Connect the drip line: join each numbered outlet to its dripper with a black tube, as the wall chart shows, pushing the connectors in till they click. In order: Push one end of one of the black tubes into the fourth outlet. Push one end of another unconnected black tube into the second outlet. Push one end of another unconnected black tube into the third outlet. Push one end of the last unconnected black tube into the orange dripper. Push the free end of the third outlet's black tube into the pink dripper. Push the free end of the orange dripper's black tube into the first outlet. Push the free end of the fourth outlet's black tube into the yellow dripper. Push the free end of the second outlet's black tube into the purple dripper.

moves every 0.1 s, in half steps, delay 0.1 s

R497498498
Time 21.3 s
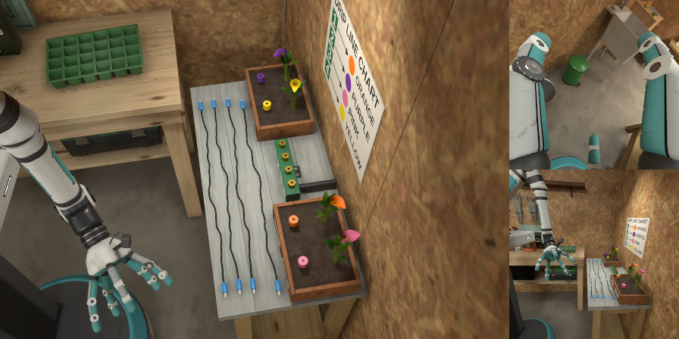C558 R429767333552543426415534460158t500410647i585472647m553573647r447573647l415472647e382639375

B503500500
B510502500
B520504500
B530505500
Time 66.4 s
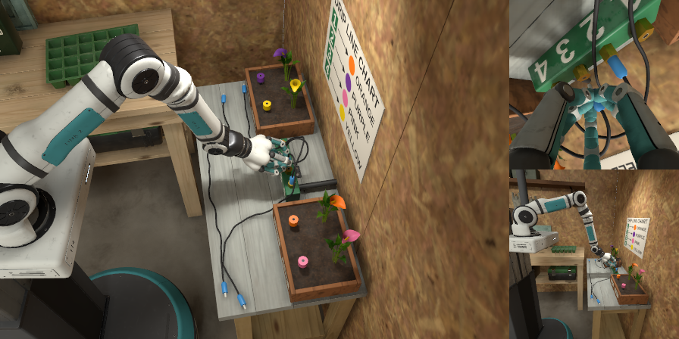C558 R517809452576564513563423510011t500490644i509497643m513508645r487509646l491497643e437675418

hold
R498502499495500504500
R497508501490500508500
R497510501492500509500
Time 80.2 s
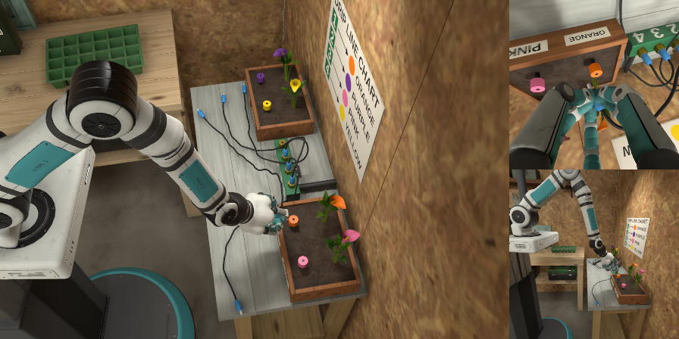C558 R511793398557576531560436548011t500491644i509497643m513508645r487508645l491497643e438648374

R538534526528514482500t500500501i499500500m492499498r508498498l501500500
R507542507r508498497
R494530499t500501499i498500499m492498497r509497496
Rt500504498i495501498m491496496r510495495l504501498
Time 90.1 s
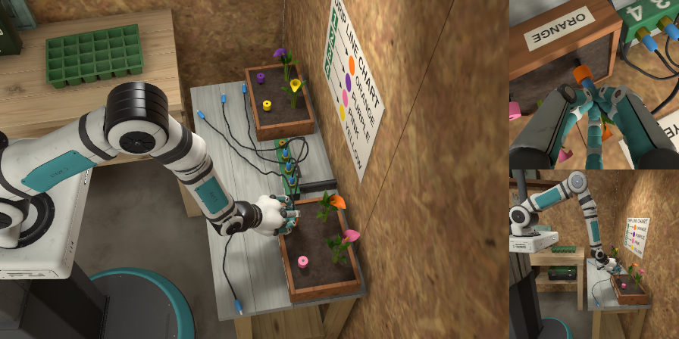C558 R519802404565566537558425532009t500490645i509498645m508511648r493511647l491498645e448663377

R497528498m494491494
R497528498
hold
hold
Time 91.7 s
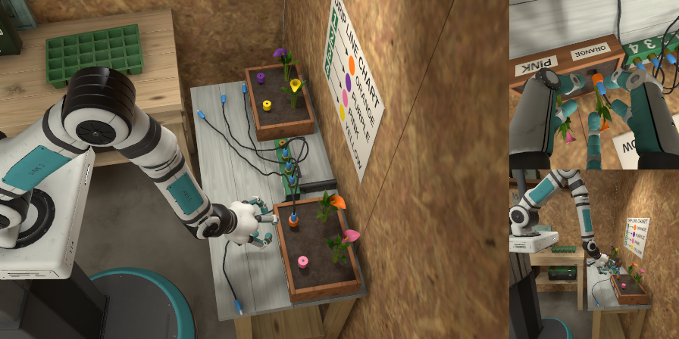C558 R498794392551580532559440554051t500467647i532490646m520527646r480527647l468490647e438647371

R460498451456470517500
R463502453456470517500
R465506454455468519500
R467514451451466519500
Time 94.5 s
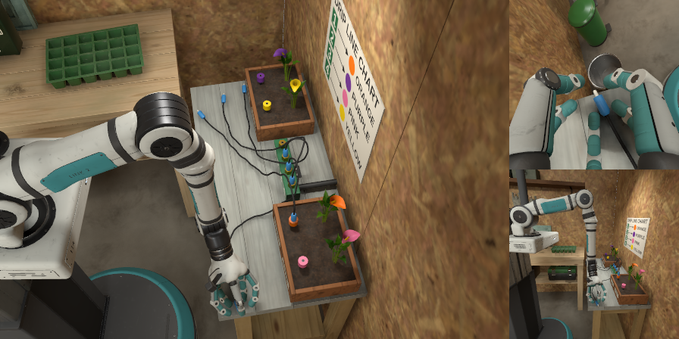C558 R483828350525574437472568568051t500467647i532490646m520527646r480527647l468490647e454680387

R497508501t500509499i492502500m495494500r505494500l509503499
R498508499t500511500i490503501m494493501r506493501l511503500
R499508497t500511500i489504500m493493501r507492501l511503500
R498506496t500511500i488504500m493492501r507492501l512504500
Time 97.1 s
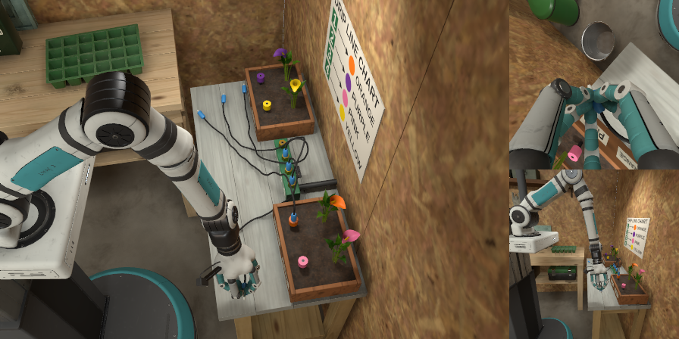C558 R488806354520592467521529593014t500488642i510496641m514509643r487509643l491497641e441652372

R527464514540534480500
R530468516540532480500
R543468525549538474500
R563468535564548465500
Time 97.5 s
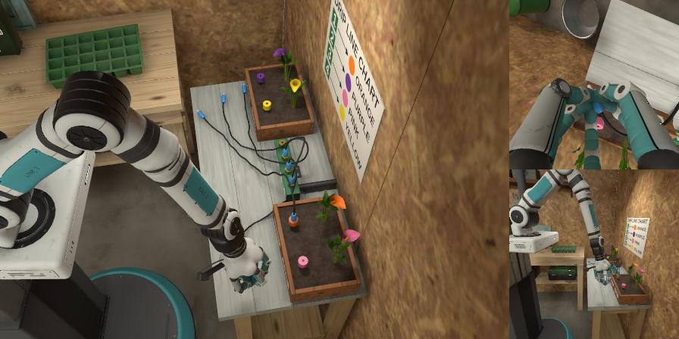C558 R495798358527596489546497589014t500488642i510496641m514509643r487509643l491497641e435645366

R567476537564546465500
R558488532551538471500
R551496527542530474500
R550502526539528475500
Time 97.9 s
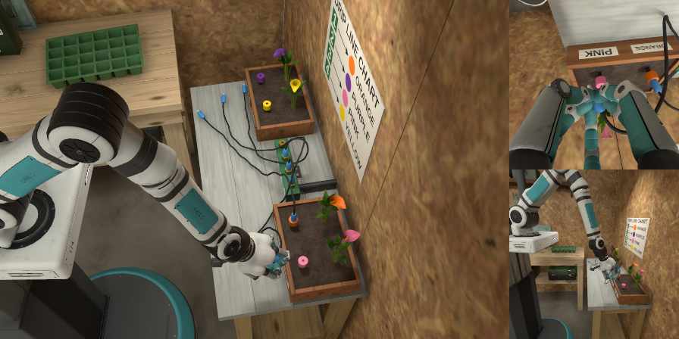C558 R509793367550585516565451559014t500488642i510496641m514509643r487509643l491497641e436646361

R552508526537528474500
R553516524537528474500
R537528516527520479500
R513540506t500504498i493503496m489494494r511493494l507502496
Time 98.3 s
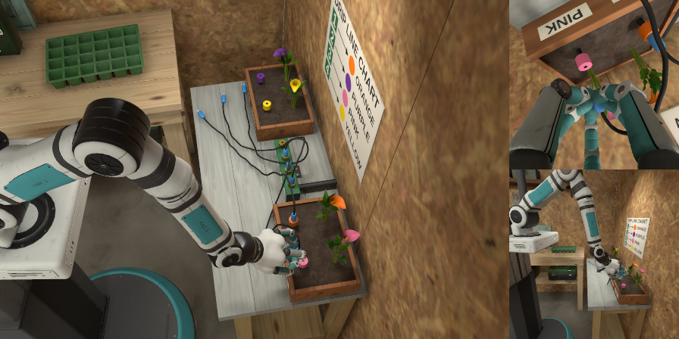C558 R522794372569568525563427527014t500488642i510497641m514509643r487509643l491497641e443655360

R497534501
R493516500
Rt500504498l508502496
hold
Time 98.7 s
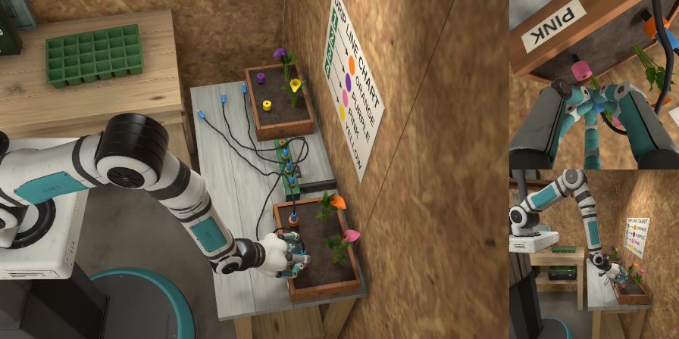C558 R524800373572564525560423521013t500488642i509497641m514509643r487509643l491497641e448662360

Rm488494494
Rt500505498m488493494r512493493
R498500499
R498506499496500502500i493502496r512492493l508503495
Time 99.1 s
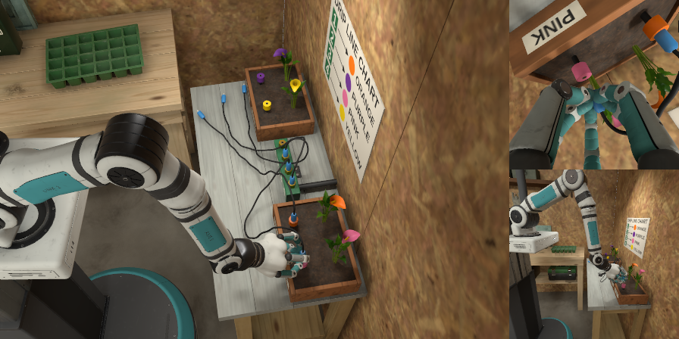C558 R523800373572564526560423522013t500489642i509497641m514509643r487509644l491497642e448662360

R500514500490500508500i492502496
R499514502490500508500t500505497l509503495
R500510500m487492493
R501506498i492503495
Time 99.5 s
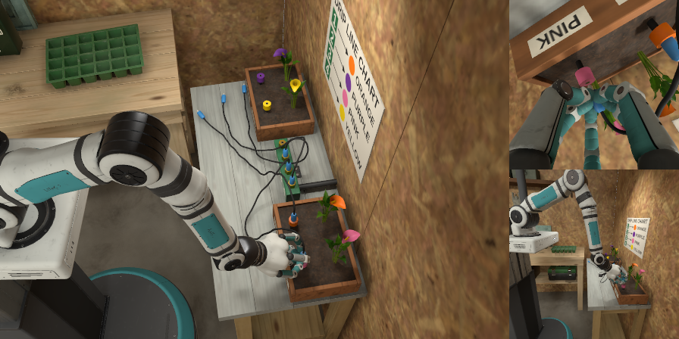C558 R524803374570568522563427526013t500489643i509497642m514509644r487509644l491497642e449663362

R504504498t500506497r512491492
R501506498
R498506499
Rm487492492r513491492
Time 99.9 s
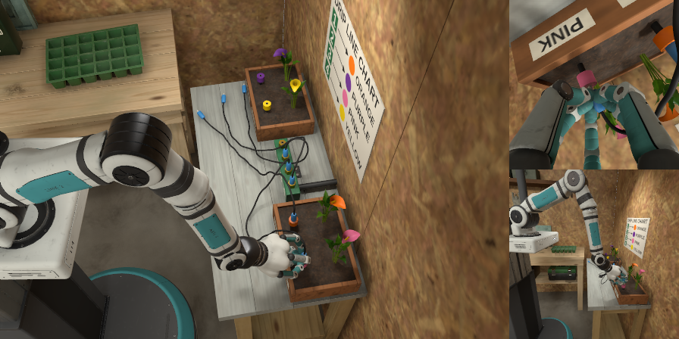C558 R524804374569569522564427526013t500489643i509497642m514509644r487509644l491497642e449664362

R498504499i491502495l510503494
hold
hold
hold
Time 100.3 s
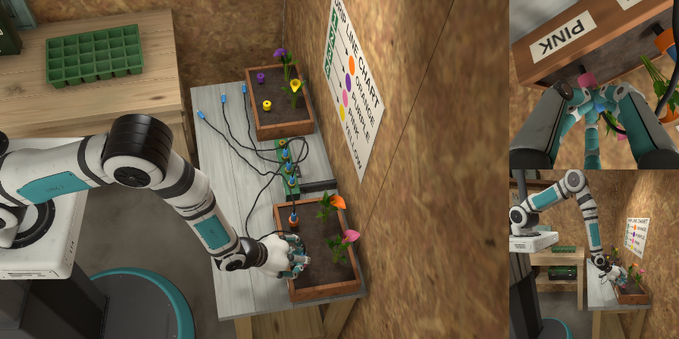C558 R524805374570568522564427526013t500489643i509497642m514509644r487510644l491498642e450665362

R498502499t500512493i483505488m482485485r518483485l518505488
R497506498t500514491i480506485m480482482r520481482l521506484
R497508498t500515490i479506484m479481481r520480480l522506483
R498510499t500516489i476507481m478479478r522478477l525507480
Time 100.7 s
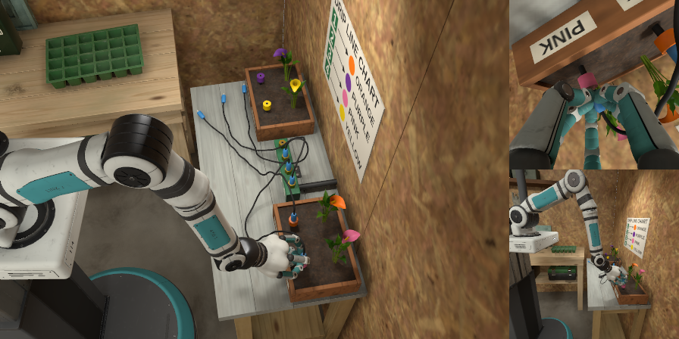C558 R524805373570568522563427526011t500491642i509498642m513509644r488509644l491498642e450665362

R498512499t500516488i475507480m477479477r522477476l525507479
R498514499m477479477
R498516499r522477476l526506479
R498516499
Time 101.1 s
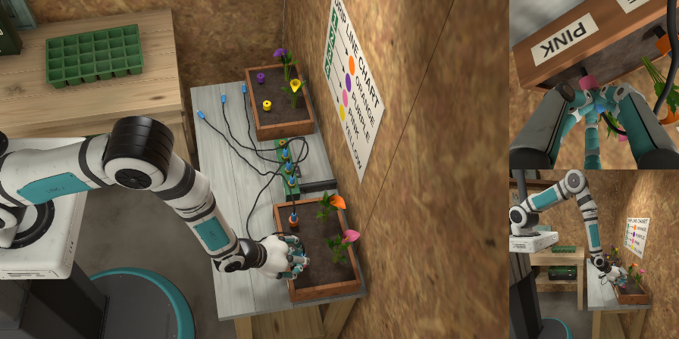C558 R524806373570568522563427526010t500492642i509499642m513508644r488509644l491499642e450666362

hold
Ri476506481m479478478r521477477l525506480
R500508500t500508494i484504488m484484485r516483484l517503487
R500504500501502503500t500494501i500498499m494498497r506497496l500498499
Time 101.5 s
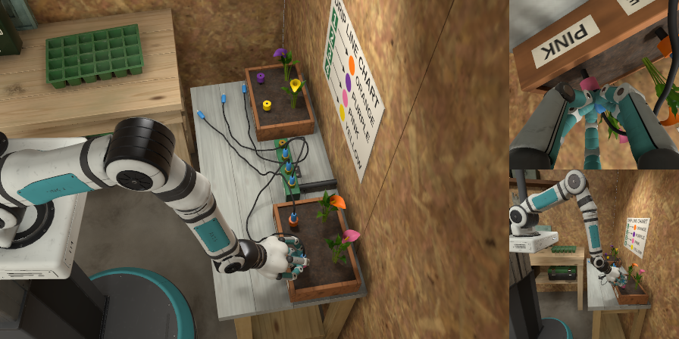C558 R524807373570568522563427526010t500493642i509499642m513508644r488509644l491499642e451667361

R498500499504502500500t500484505i513494505m502509502r498508502l487494504
R498494499508500498500t500485504i514495505m504511503r497510502l485494505
R497472498507500500500t500486505i513496505m503512503r497511503
R494454499t500487505m501510502r499510502
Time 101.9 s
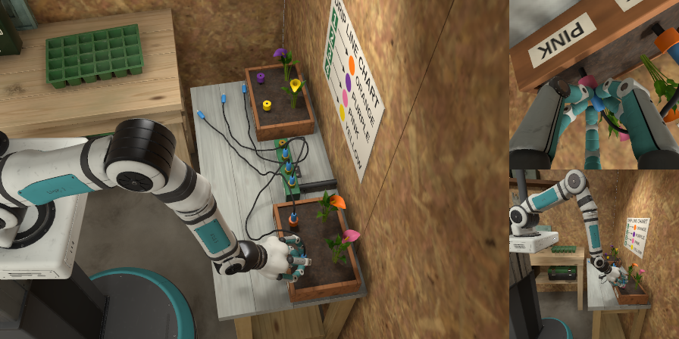C558 R524806373570567524563426522024t500483644i519494645m516515646r485516646l481494645e450667361

R494460499t500495502m500508502r500504501
Rt500499500m499506501r501500500
Rt500502500
Rt500503499i498501500m499499500r501497499l502500500
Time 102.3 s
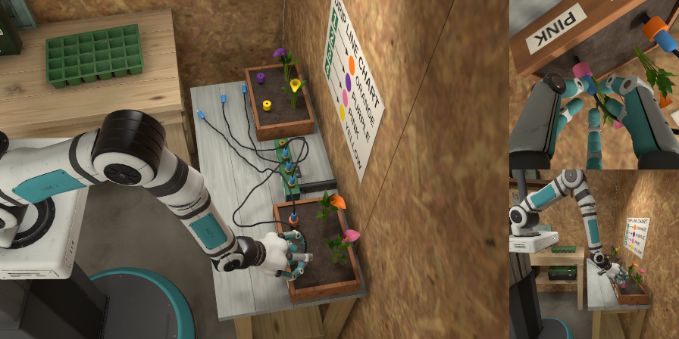C558 R523800373570567525564426522037t500474647i523493647m515523647r485521647l477493647e447661361

Rt500506500i495502500m497494500r503495500l506502500
Rt500509500i492503500m496490500r505493500l509503500
Rt500511500i489503500m494489499r507491500l511504500
Rt500506499i494502499l506502499
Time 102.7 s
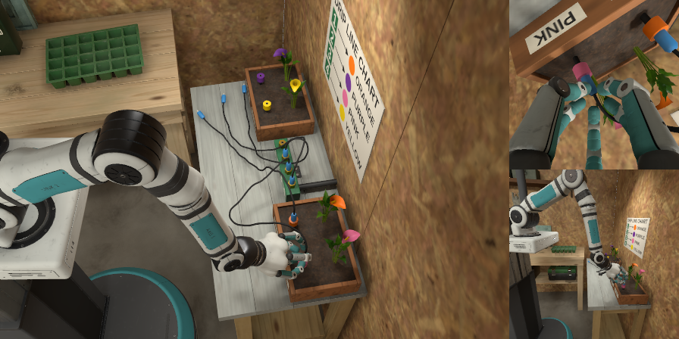C558 R523800373570567525563426522024t500481647i518494647m512517648r488516647l482494647e447661361

Rt500506499i494502499m496494499r504495499l506502499
Rt500501500i498501499m498498499l503501499
Rt500507497i490503495m494492494r507491494l510503495
Rt500501500i499500500m498498499r502497499l501500500
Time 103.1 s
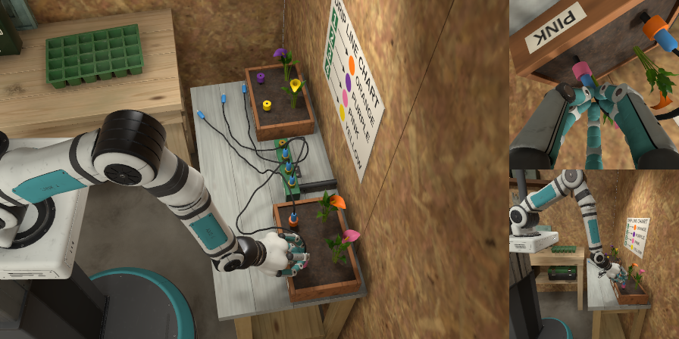C558 R523800373570567525563426522012t500487647i512497646m509512647r491512648l488497647e447661360

Rt500503498i496501497m496495497r504495496l505501497
Rt500509495i487504492m490488492r510487491l513504492
Rt500501501i500500501m498499500r502498500l500500501
Rt500501499i498500499m497497498r503497498l503500499
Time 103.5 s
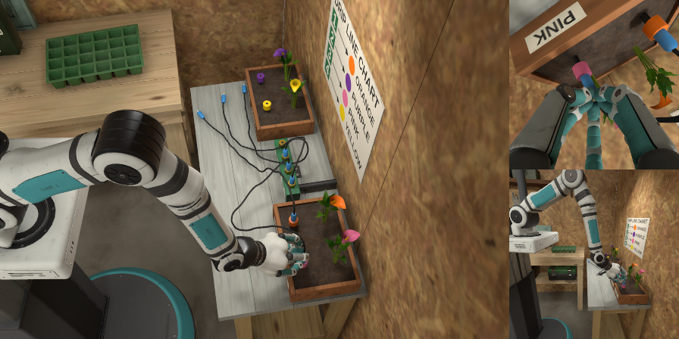C558 R523799373570567525563426522007t500490645i509498645m508510646r492510646l491498645e447661360

Rt500508495i489503493m492489492r509489492l512503493
Rt500501500i500500501m498498500r502498499l500499500
R497506501m498498500r502498500l499499501
R497512501m497498500
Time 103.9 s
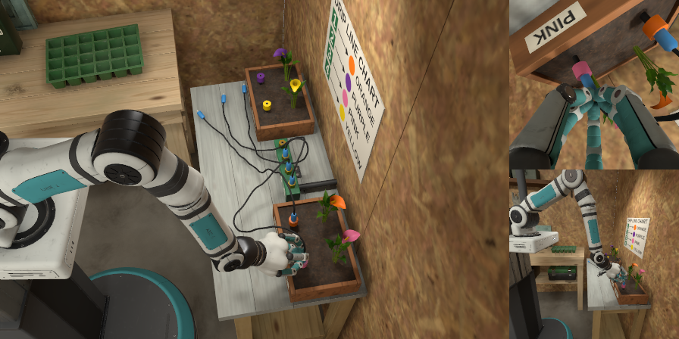C558 R523800373570567525563426522010t500489647i510497646m508511647r492511647l490497646e447661360

R498514499r504496498
R498514499i499500499m496496498r504495497
R498516499m496495497r504494497
R496518500m495495497r505494496
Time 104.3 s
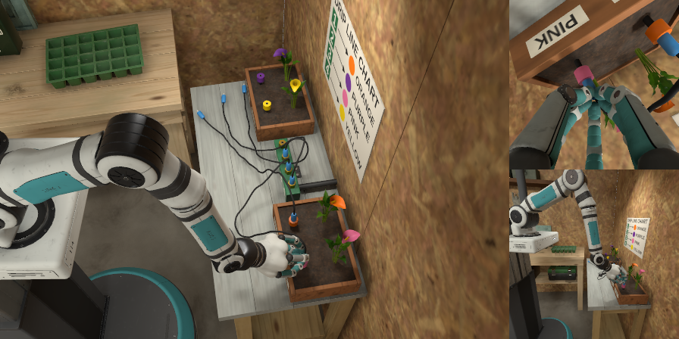C558 R523802373570567525563425522011t500488648i511497647m508511648r492512648l489497647e448663360

R496522500m495495497r505493497
R496526500m495494497r505492496
Rm495493496
R496522500m494491495r506490494
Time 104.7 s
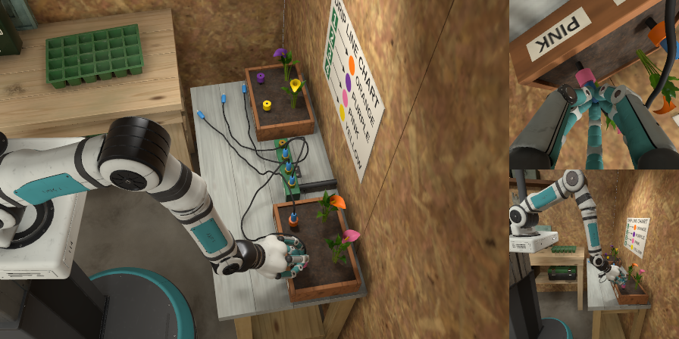C558 R523803373571565525562424521013t500488648i511497647m508513649r492513649l489497647e449665360

Rr506488494
Rm493489494r507487493
R497520501t500500499i500499500r506487493l500499500
R497512501t500497499i503498500m496492494r504490493l497498500
R497504501t500493499i507497500m498495494r502493493l493497500
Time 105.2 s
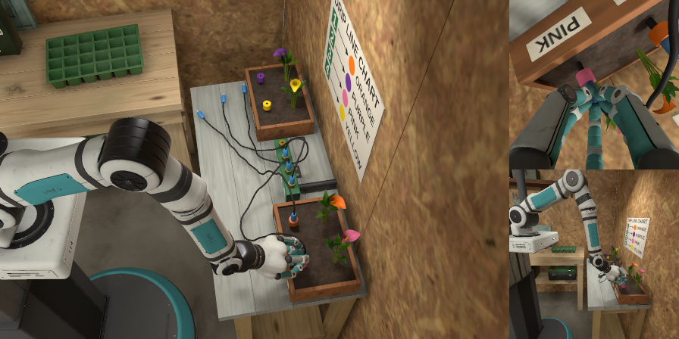C558 R523803373572565525562424521013t500488647i511497647m508512648r492513648l489497647e450665360

R494500499t500491500i510496500m501500494r499498493l491497500
R488498497t500489500i511496500m504505495r497503494l489496500
R459484486t500489500i512496500m507510497r494508496l488496500
R428468476t500489500i512496500m510515500r491514501l488496500
